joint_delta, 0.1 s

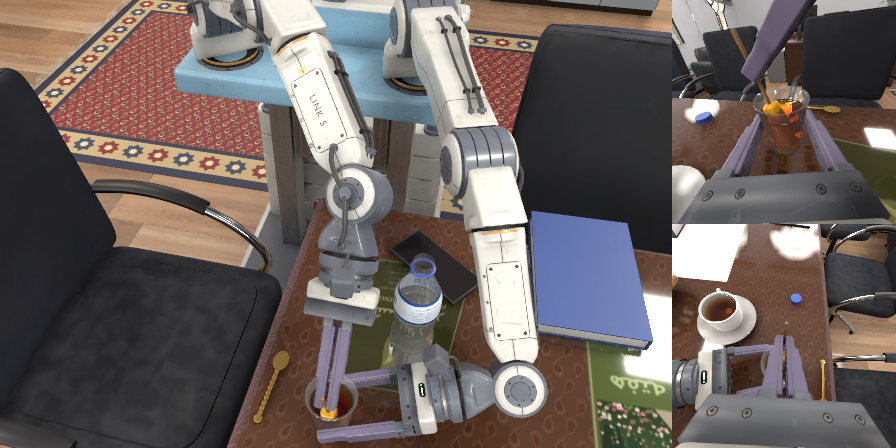R joints -37 61 60 -52 33 -104, 904 162 876, 70 0 -72, 0 -100 0, 3. L joints 20 90 39 77 86 51, 885 157 801, 25 -94 -21, -97 -26 0, 57. Torso joints 641. Camera 1204 247 1501, -67 -16 -72, -23 97 0

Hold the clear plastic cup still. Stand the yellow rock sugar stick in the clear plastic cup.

R500500499500500500522 L500500499500500500499
